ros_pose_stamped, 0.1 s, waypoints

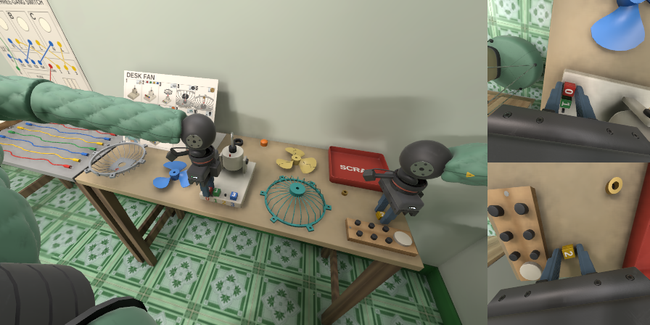R 604 -225 16, 0 -1 -100, 97 24 0, 30. L 489 285 44, 0 0 -100, 100 9 0, 25. Camera 139 31 510, 71 27 -65, 36 -93 0
right_pose: {position: {x: 0.6042, y: -0.2250, z: 0.0162}, orientation: {x: 0.618, y: 0.786, z: -0.002, w: 0.002}}
right_gripper: {position: 0.0304}
left_pose: {position: {x: 0.4890, y: 0.2846, z: 0.0436}, orientation: {x: 0.676, y: 0.737, z: 0.000, w: 0.002}}
left_gripper: {position: 0.0253}

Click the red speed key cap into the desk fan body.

right_pose: {position: {x: 0.6039, y: -0.2253, z: 0.0163}, orientation: {x: 0.618, y: 0.786, z: -0.001, w: 0.002}}
right_gripper: {position: 0.0004}
left_pose: {position: {x: 0.4896, y: 0.2849, z: 0.0435}, orientation: {x: 0.675, y: 0.738, z: -0.003, w: 0.000}}
left_gripper: {position: 0.0274}
